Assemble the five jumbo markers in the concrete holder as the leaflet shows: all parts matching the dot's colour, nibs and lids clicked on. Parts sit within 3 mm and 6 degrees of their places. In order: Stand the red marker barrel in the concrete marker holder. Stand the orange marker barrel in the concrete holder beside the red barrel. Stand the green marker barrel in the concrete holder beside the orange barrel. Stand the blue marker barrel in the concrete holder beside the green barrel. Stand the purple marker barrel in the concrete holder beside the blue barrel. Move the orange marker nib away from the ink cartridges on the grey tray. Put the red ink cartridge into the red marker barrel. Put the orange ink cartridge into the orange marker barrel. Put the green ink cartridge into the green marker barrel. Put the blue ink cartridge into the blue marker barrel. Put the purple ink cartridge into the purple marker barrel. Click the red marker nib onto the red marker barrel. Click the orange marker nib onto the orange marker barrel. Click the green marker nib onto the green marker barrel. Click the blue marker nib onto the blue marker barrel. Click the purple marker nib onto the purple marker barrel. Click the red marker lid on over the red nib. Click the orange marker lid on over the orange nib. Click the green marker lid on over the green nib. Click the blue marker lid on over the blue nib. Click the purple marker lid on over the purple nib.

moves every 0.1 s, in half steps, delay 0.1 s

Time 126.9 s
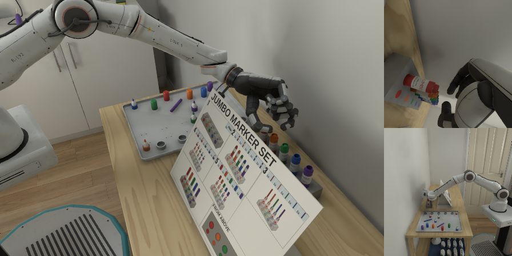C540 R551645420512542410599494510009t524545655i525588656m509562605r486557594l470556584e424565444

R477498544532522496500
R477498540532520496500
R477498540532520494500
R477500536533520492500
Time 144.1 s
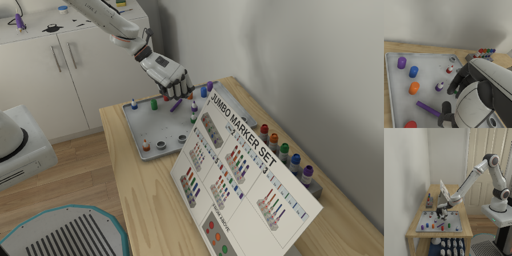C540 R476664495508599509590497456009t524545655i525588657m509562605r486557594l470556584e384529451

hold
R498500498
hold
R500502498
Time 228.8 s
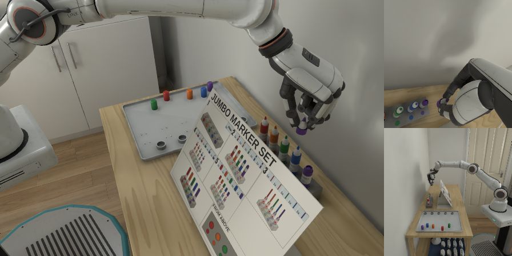C540 R558616389501600500593499464004t522547676i523580678m509564589r486561580l469559572e421553410

R536600501498504496500
R527588508
R519570509498502496500
R511546509
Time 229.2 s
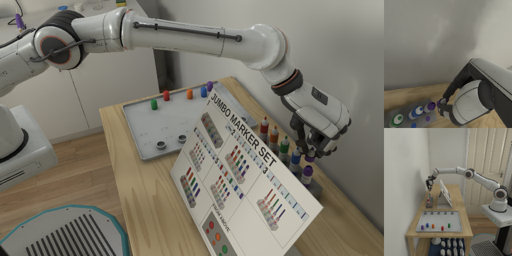C540 R565636388501600500593499462004t523547676i523580678m509564589r486561580l469559572e428567409

R503528508
R498510504
R498500502
hold
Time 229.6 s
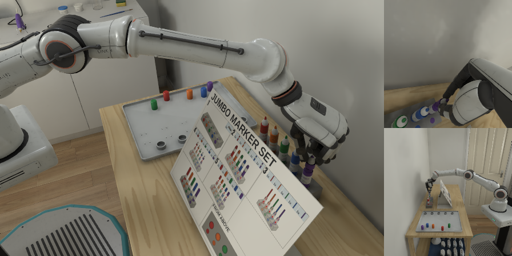C540 R567642389503600499592497462004t523547676i523580678m509564589r486561580l469559572e430570410

hold
hold
Rt501514496i502487495
R496496502
hold
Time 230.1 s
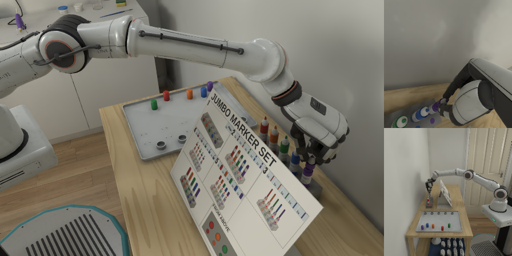C540 R567642389503600499592497462004t522547676i523580678m509564589r486561580l469559572e430570410

R496496502
hold
hold
R496504500
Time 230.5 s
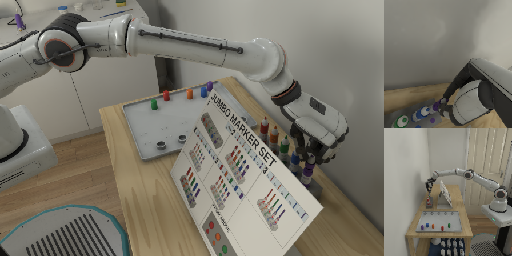C540 R566642389503600499592497462004t522547676i523580678m509564589r486561580l469559572e430569410

R496510500
R498512500
R498510500
hold
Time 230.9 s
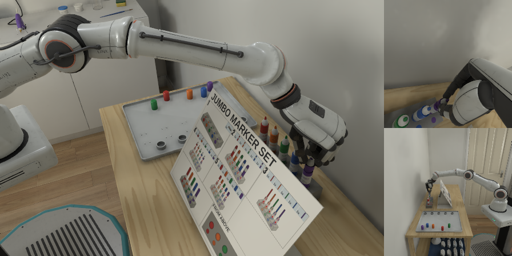C540 R566644389503600499592497462004t522547676i523580678m509564589r486561580l469559572e430570410

R496498502
hold
hold
R496508500
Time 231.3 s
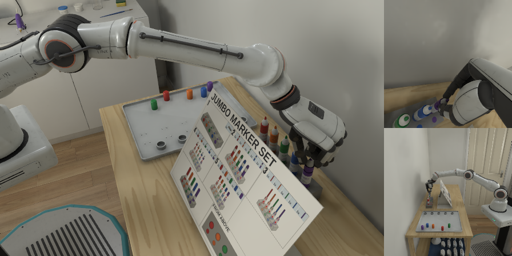C540 R566645389503600499592497462004t522547676i523580678m509564589r486561580l469559572e430570410

R496518500
R494522500
R492528499
R492528501
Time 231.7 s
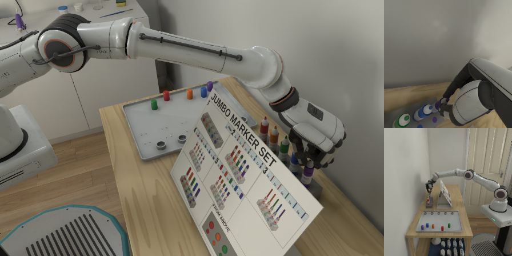C540 R566646389504600499592496462004t522547676i523581678m509564589r486561580l469559572e430570410

R494524502502502502500t500513496i502486495
R496516502
R496506500
R498498500
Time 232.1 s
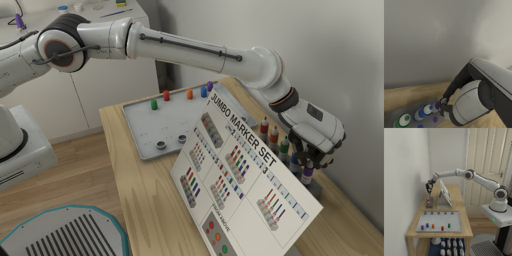C540 R566646389504600500592496461004t522547676i523581678m509564589r486561580l469559572e430570410

R498490500
R498488500
hold
hold
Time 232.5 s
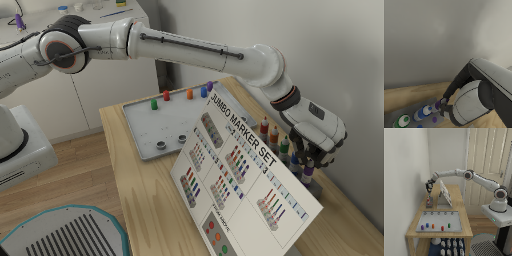C540 R566645389503600500592497461004t522547676i523581678m509564589r486561580l469559572e430570410

hold
R498502500t502517495i503482494
R498506500m500499501r500500501l500500501
Rt501506498i501494498m500500501r499500500
Rt500499500i500501500m500501500r500500499l501500500
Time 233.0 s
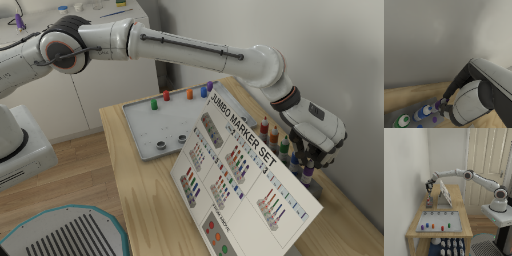C540 R567646389503600500592497461004t522547676i523580678m509564589r486561580l469559572e430571410

Rt500499500i500502500m500501499r500500499l500500499
Rt500498500i500502500
Rt500498500i500502500
Rt500494500i499507500m500499502r500499502l501499502
Rt500490501i499512500m500498506r500496504l502497504
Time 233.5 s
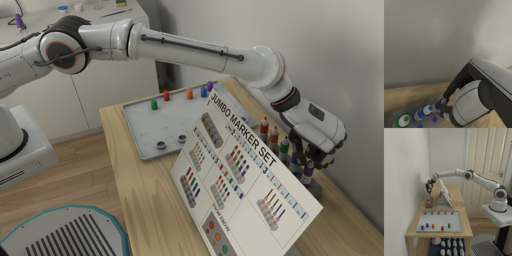C540 R567646389503600500592497461009t521544676i523583678m509565589r486561580l468559572e430571410

Ri499511500m499497510r500498508l501498507
Rt500497500m499499505r500499506l501499505
Rt500501500m500497506r500500504l500499503
Rm500498505r500500503l500500502
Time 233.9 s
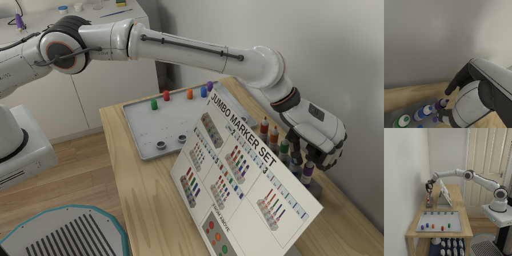C540 R567646389503600500592497461022t521536677i522595678m509562597r486558587l469556579e430571410

Rr500500503l500500502
Rm500501503r500500503l501500502
Rm500501502r500500503l501500502
Rm500501502r500500503l501500502
Rm500501502l500500503
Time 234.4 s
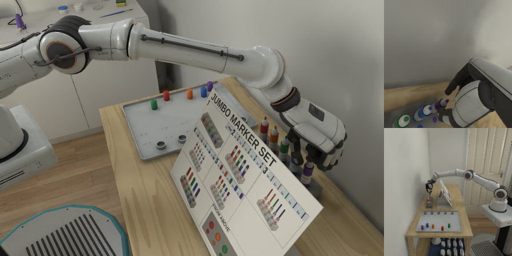C540 R567646389503600500592497461020t521537677i522596678m509560604r486558592l470556582e430571410

R496494502r500499502
R496478502
R494458504
R483442517l501500500
R469440534498500500500
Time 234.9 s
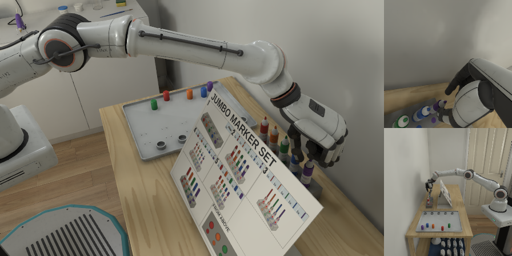C540 R566642389503600500592497461020t521537677i522596678m509561605r486557594l469556585e429569410

R454452557498498502500
R438472576498498506500
R432488585497498508500
R430496585497496508500
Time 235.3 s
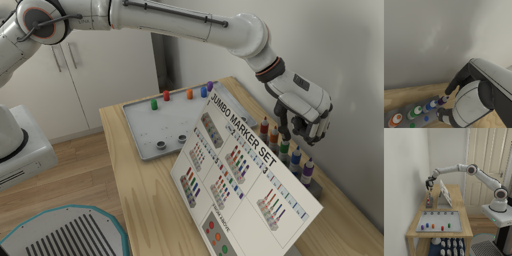C540 R557632400502600499592497462020t521537677i522596678m509561605r486557594l470556585e421553415

R432506583497496508500
R430510585499496508500
R430514587500494506500
R432514583498494504500
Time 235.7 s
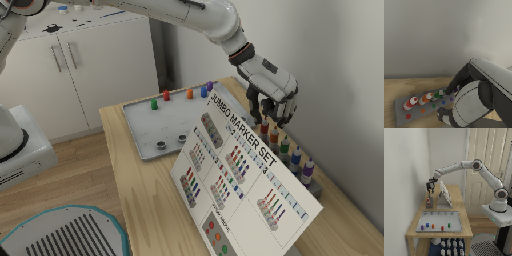C540 R542633419499600497593500464020t521537677i522596678m509561605r486557594l470556584e411541423

R430518585498494504500
R430518583498494504500
R430522585498492504500
R432522583500490502500
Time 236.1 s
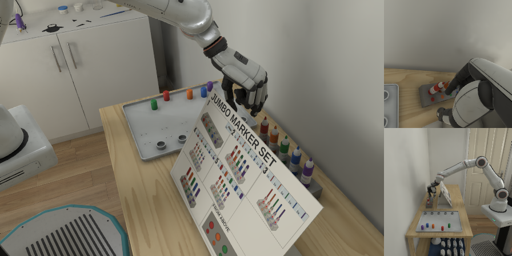C540 R528637437498600495595500468020t521537677i522596678m509561605r486557594l470556584e402534429

R432522581500490502500
R430522579500490502500
R432522581502488500500
R432524579502488500500
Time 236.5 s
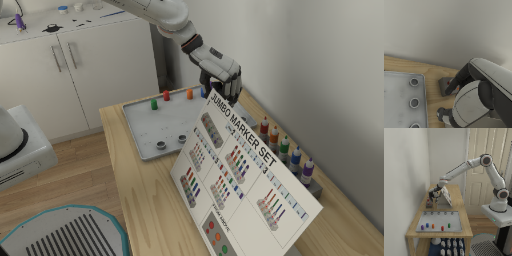C540 R513642455498600493597500475020t521537677i522596678m509561605r486557594l470556584e394529434

R432524579502488500500
R432526581504486500500
R432524581504486500500
R432524579504486502500
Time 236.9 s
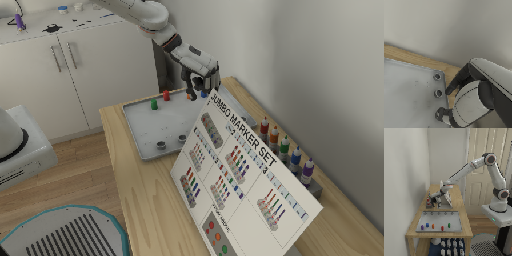C540 R499648472500600494599499485020t521537677i522596678m509561605r486557594l470556584e387527439

R432526577504484502500
R432526579504484500500
R432522577506484500500
R432522579506482502500
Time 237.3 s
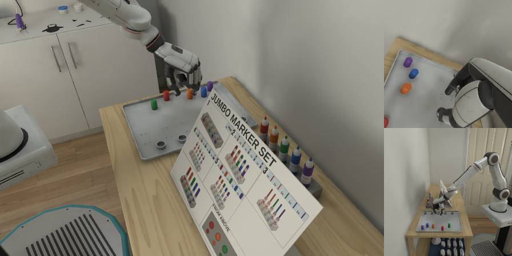C540 R484653490501600496600499496020t521537677i522596678m509561605r486557594l470556584e383526443

R434522577504482502500
R439520572504484502500
R450514557504488502500
R463510539504490502500
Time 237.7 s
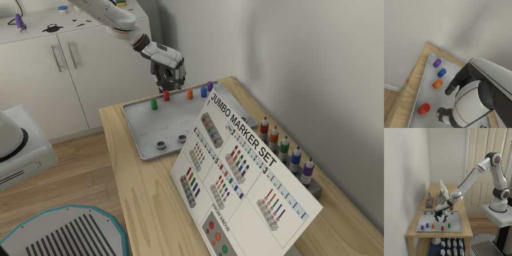C540 R470658508501600498600499508020t521537677i522596678m509561605r486557594l470556584e380526448

R480504521
hold
hold
hold
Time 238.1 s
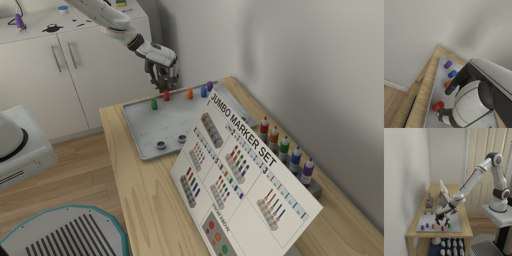C540 R465660514501600499599499513020t521537677i522596678m509561605r486557594l470556584e378526450

hold
hold
R500500498
R500500496
hold
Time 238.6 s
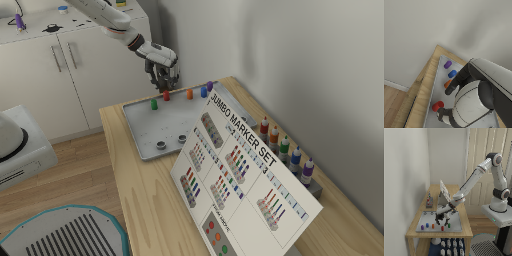C540 R465660513500600500599500513020t521537677i522596678m509561605r486557594l470556584e379527450

hold
hold
R498520496
R496540494
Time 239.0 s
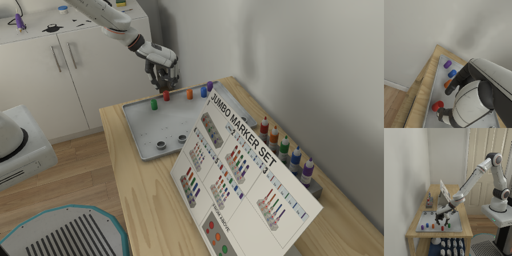C540 R465660513500600500599500513020t521537677i522596678m509561605r486557594l470556584e379527450

R496548496
R498534498
R498520498
hold
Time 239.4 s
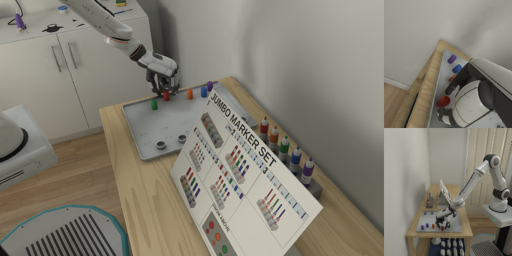C540 R465670513500600500599500513020t521537677i522596678m509561605r486557594l470556584e383530454

hold
Rt500503500i500497500
Rt500505500i500495500
Rt500505500i500495500
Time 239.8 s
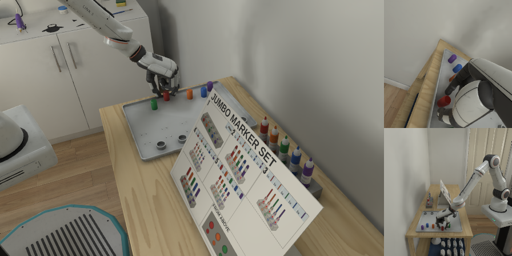C540 R465670513500600500599500513018t522539677i522595678m509561605r486557594l470556584e383530454

Rt500505500i500494500
Rt500504500i500494500
Rt500504500i500494500
Rt500501500i500497500
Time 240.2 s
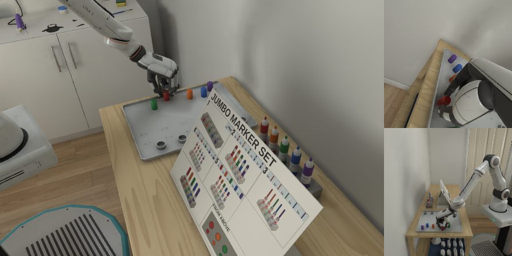C540 R465670513500600500599500513009t522544677i522588679m509561605r486557594l470556584e383530454

Rt500504498i501495498r500500499l500500499
Rt500509497i501491497m500500496r500500496l500500496
Rt501513496i502488496l501500496
Rm500500495r500500496l501501496
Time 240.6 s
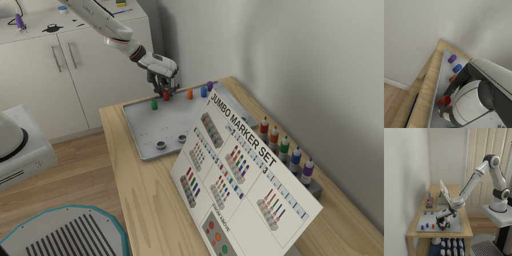C540 R465670513500600500599500513008t522545676i522586678m509562603r486557592l470556582e383530454

Rm500500495r500500496l501501496
Rr500500496
Rm500500496r500501496l500501497
Rm500500496r500501496l500501497
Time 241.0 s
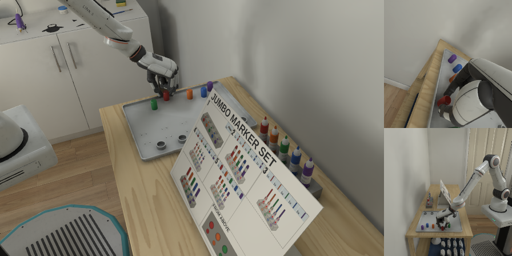C540 R465670513500600500599500513007t522545676i522586678m509562597r486557587l470557578e383530454

R500494498t501514496i502486495m500500496r499501496l500501497
R500476498t502520494i503480493m500500496r499501496l500501497
R500454498500502500500t502521494i503479493m500501496
R502428496500504500500t502522493r500502498l500501498
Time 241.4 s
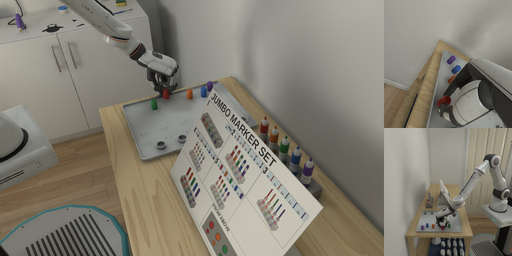C540 R465667512501600500599499512007t522546676i523585678m510562592r486558582l469559574e382529453

R504410494500508500500m500502498
R509400491500510500500
R513394485500510500500r499502499
R522394478498512502500
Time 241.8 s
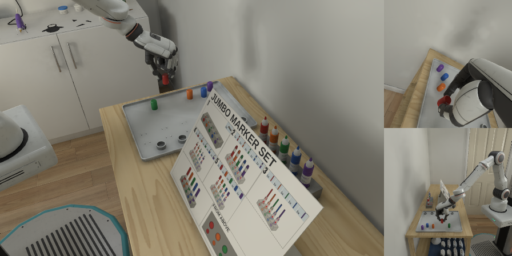C540 R467647511501600500600499506007t522546676i522586678m510564590r486559580l469559572e375524446

R528398470498514502500
R537410461500514500500
R548414449500514500500
R556430442498516500500
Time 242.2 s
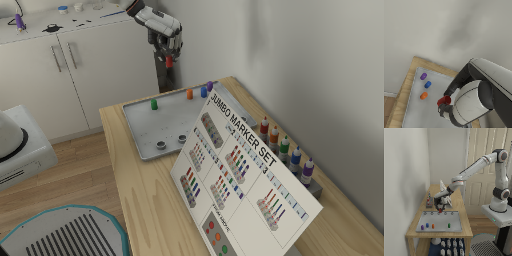C540 R473626504501600501600499497007t522546676i522586678m510564590r485561580l469559572e369520438

R567444435498516500500
R571464429498516500500
R574478425498516498500
R576490421498518498500
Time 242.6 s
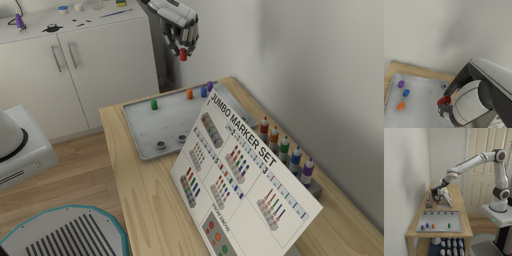C540 R488616490501600500599499485007t522546676i522586678m510564590r485561580l469559572e371520436

R574500421498516498500
R574508423498516498500
R574514423498516496500
R576520423498516496500
